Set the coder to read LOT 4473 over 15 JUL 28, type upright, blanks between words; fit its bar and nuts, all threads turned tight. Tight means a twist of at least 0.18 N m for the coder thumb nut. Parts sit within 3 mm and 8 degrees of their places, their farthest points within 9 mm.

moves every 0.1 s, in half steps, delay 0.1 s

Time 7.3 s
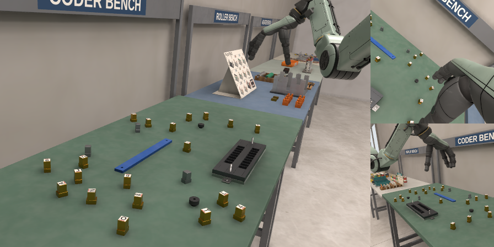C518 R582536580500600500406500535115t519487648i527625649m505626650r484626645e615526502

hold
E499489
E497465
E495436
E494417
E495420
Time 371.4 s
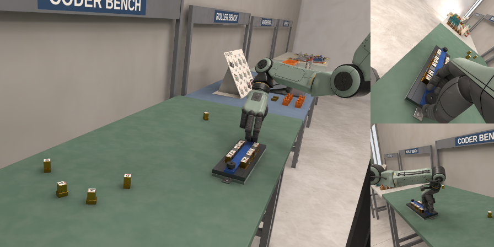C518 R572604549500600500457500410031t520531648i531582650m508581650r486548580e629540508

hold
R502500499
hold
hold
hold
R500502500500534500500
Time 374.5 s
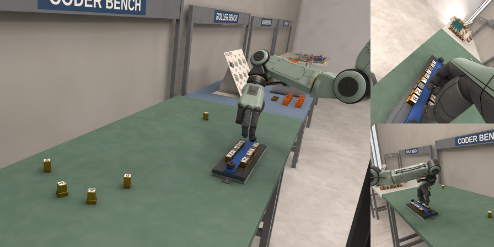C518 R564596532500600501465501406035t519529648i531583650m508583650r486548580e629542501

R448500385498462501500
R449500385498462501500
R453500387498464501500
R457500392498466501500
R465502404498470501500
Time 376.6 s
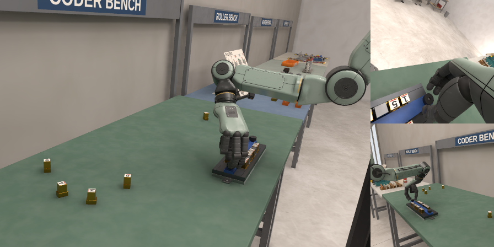C518 R543603485500600500519500402034t519530648i531582650m508583650r486548580e613540486

Ri500494500m500495500
R502502499t500503500i500495500m500495500
Rt500503500
R500500500500504500500t500501500i500499500m499500500
R501500502500528500500t500504499i499497499m500499499r500500499
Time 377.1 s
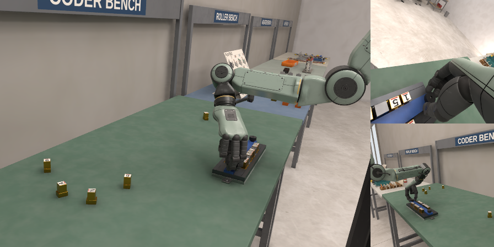C518 R543604484500600500519500402021t520535649i531575650m508576650r486548580e613540486

R501500502500554500500t501510497i499494498m500495498r500500497
R502500499500566500500t501513496i499492497m500493497r500500496
R500500500501568502500t502513496
R500500500501568502500i498493498r500500497
R500500500500568500500t502513497i498492498m499493498r500500497
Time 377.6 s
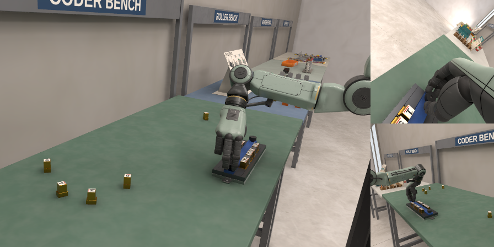C518 R543605485500600500466500406017t519538647i531574649m508574649r486549576e626545483

R499498498500566500500t502514496r500500497
R499498498501566502500r500501497
R500500500501568502500t502512496m500495498r500501497
R499500498501566502500t501510497i499494498m501497498r500501497
R499500498501562502500t501508498i499495499m501497499r500501497
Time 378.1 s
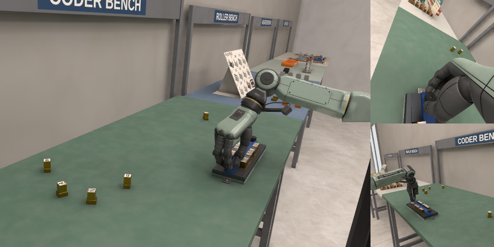C518 R543604485501600500416500446016t520538648i531574650m507573649r486550571e645549476

R499500498501560502500t501507498i499496499m500498499
R499498498500542500500t501503500i499498500m500499500r500500501
R500500500500516500500t501500500i500501500m499500500
R500500500t501500500
Ri500501500m500501500
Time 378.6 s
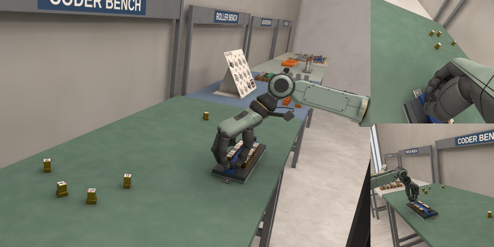C518 R543604484500600500402500480019t519536648i531574650m508574649r486550570e655549472

Rt500500499i500501500
Rt500499500i500502500m500502500
Rt500496500i500505500m500504500
hold
Ri500504500m500504500r500499503
Rm500503500r500499506
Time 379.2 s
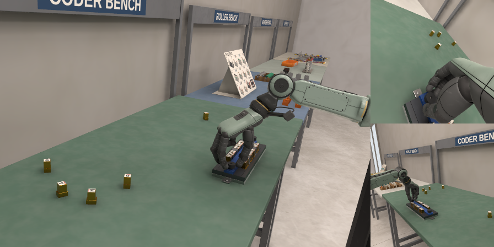C518 R543604484500600500402500480027t519532648i531579650m508578649r486550570e655549472

Ri500502500r500499507
Rr500499506
Rm501501501
Rr500500502
R500500500500482500500m500501500
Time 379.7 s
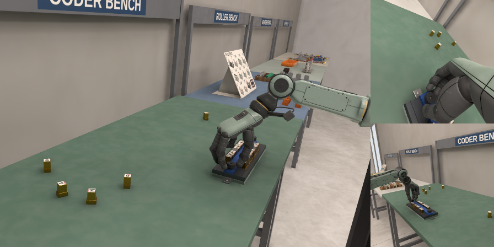C518 R543604484500600500402500480031t519531648i531582650m508581650r486548579e655549472

R500500500500458500500
R500500500500446500500
R499500503500436500500
R499500503499430498500
R498500501499424498500
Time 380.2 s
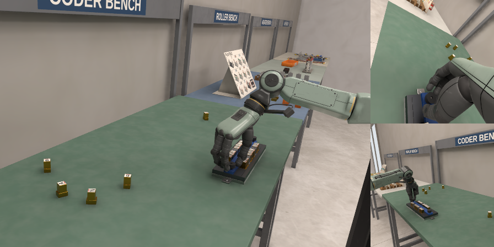C518 R544605484500600501417500444031t519531648i531582650m508582650r486548579e646549475

R498500501499420498500
R499498503499420498500
R498498501499420498500
R498498501499420498500
R498498501499420498500
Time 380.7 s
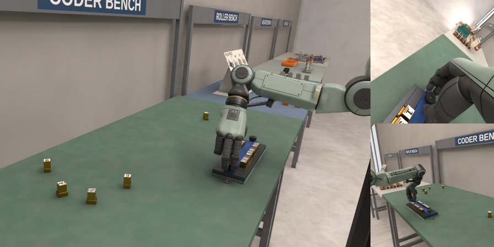C518 R543605485499600500486500401031t519531648i531582650m508582650r486548579e620543485

R500498500499442498500
hold
R502500499502496499500
R502500499
Rt500499501i500499500
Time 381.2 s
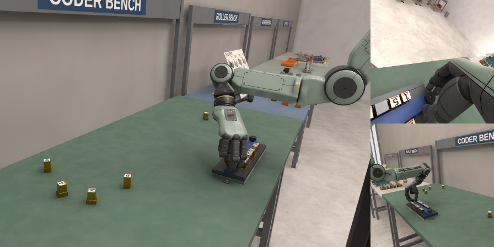C518 R543604485500600500520500402031t519531648i531582650m508582650r486548579e613540486

Rt500503501i500495500m500496500
Rt501506500m500493500
Ri500494500
Rt500505500i500494500m500495500
Ri500499500m500496500
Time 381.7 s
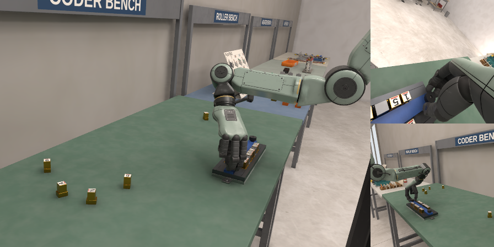C518 R543604485500600500519500402021t520536648i531576650m508576650r486548579e613540486

Rt500501500i499498499m500499500
Rt502514495i498492497m500494497r500500498
Rt502521492i498488496m500491495r500500496
Rt502519494m500492496
Rt502519494i498488497m500491497r500500496
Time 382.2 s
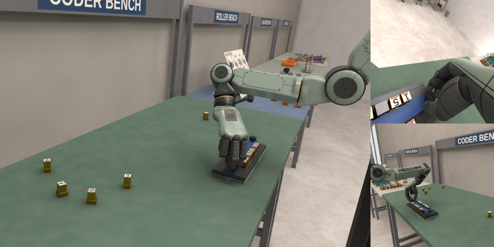C518 R543605485500600500519500402016t520539648i531574650m508574649r486548576e613540486

Rt502519494r500500497
Rr500500497
Rt502518494r500501497
Rt502517495i498490497m499492497r500501497
R500500500500520500500t502516495m499493497r500501497
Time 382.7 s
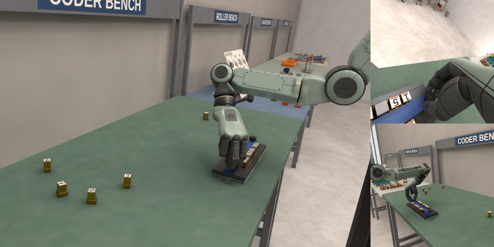C518 R543604485500600500519500402016t520538648i531574650m508573649r486549572e613540486

R500500500500546500500t501515495i498491497r500501497
R500500500500560500500t502516495
R500500500501564502500i498490497r500501498
R500500500501564502500t502519494i498489496m500492496r500502499
R500500500501562502500t502521493i498488496m500491496
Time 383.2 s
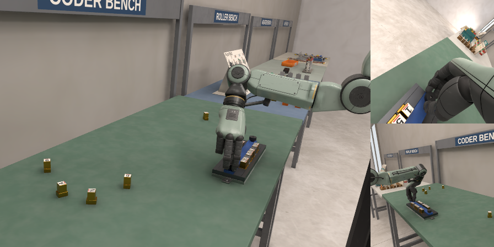C518 R543604485500600500472500404016t520538648i531574650m508573649r486551568e624544484

R500500500500562500500t502522493
R500500500500564500500t502523492
R502500499501564502500
R501500497501562502500
R499500498501562502500
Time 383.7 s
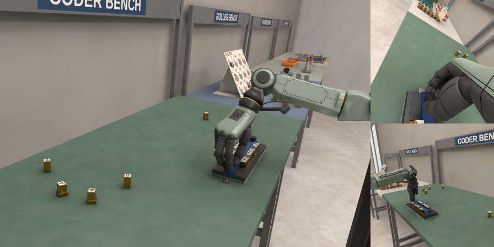C518 R544605485500600500422500437015t519538648i531573650m508573649r486552567e642549477

R499500498501564502500
R499500498500560500500t503522493
R499500498500556500500
R499500498500552500500
R499500498500550500500t504521493
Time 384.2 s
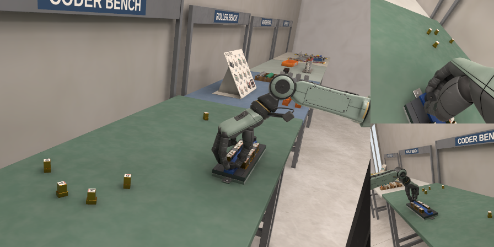C518 R544605484500600500401500490015t518538648i531573650m508573649r486552567e655549472

R499500498502550499500
R499500498502548499500t504520494i498490497m500492497
R499500498500548500500
R499500498500550500500
R499500498500552500500
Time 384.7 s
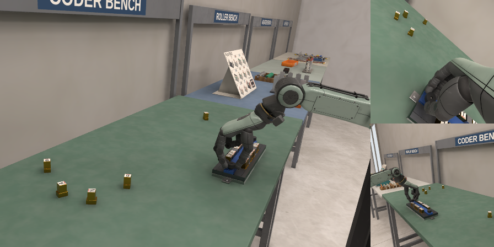C518 R543604484500600500407500536016t517538648i531573650m508573649r486552567e659549472

R499500498500556500500t506519494i499491497
R500500500501560497500t507518494i499492497
R500500500501562497500
R497500499499564498500t509518495
R498500501499564498500
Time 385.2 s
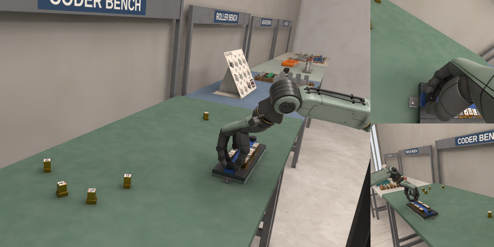C518 R543605484500600500439500579016t515538648i532572650m508574650r486552567e652549472

R500500500499566498500t511520494
R499500498501564497500
R499500498501544497500t513519494m499490495
hold
Rt516519494m499489495
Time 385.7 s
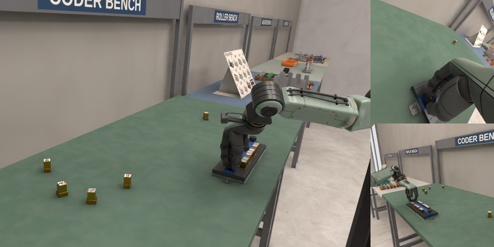C518 R543605484499600501484499599015t512539647i532572649m508575650r486552567e638548469

Rt517521494i497492497m499488495
R497498499499504498500t517521493i497491497
R497500499497530499500t518521493
R496500500497560499500
R496498500499552498500i497489496m499491496
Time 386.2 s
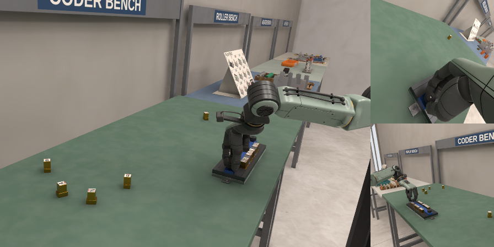C518 R544605484499600500499500600014t513539647i531573650m508572649r486552567e635547469

R496498500499524498500
hold
Rt508523492i498489496m500488495
Rt507520493i498490497m500490496
R500500500499492498500t503509498i499496499m500496499
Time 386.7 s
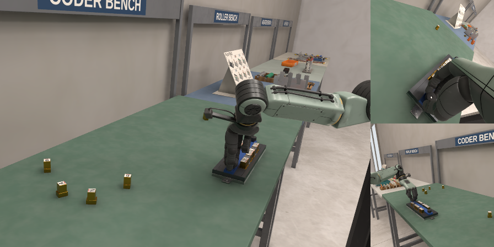C518 R543604484500600500516500599015t522539648i531572649m507574649r486552567e627546467

R500500500499480498500t500499500i499500500m500501500
R500498500500476500500i500501500
R500498500500476500500t500499500m500501500
R500500500500482500500i500501500m500501500
R500500500t500498500i500502500m500502500
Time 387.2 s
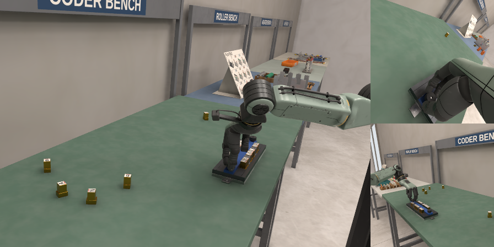C518 R543604484501600500497500600019t522537648i531574650m506575650r486552567e632547468

R500498500t499494500i500507500m500507500r500499502
R500494500t498497500i500502500m501503500r500498505
R503472501t499497500i500504500m501504500r500497507
R507444501t499495500i500505500m501504500r500498507
R531434511t499491500i500509500m501508500r500499506
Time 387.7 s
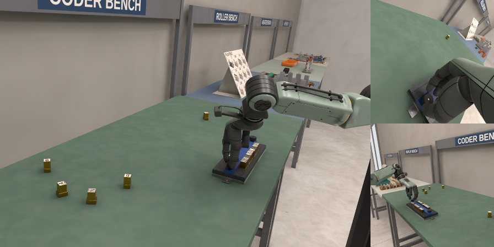C518 R544598484500600500495500600031t521531648i531581650m507582650r487549575e634547469

R561436524t499490500i500510500m501509500r500499504
R582446534r500500503
R592456536
R589464533r500500501
R578470529
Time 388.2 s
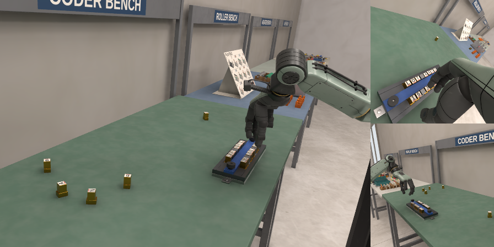C518 R564583492499600499495501600050t520522648i531591650m508591650r487549579e652549472

R565476524
R553482521
R533488512
R513496505
hold
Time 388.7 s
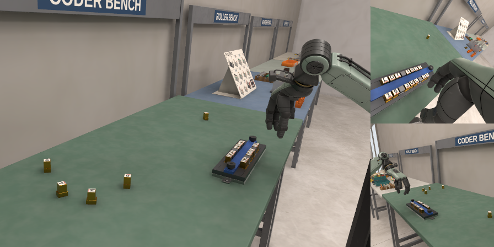C518 R576578497500600500495500600050t520521648i531591650m508591650r487548580e663549473

hold
R496510530500484500500t500501500i500499500m500499500
R494518562500468500500t500504500i500495500m500496500
R497518573500464500500m500495500
R497518573501464502500t500504500i500495500m500495500
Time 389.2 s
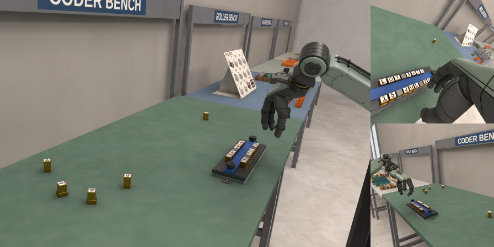C518 R575582507501600499477501597043t520524648i531587650m508588650r487548580e668548471

R495520572503464501500t500503500i500497500m500496500
R494520570503464503500t500503500
R494520570501464502500t500501500i499498500
R496520570501464502500t500499500i500499500
R495518572503464503500
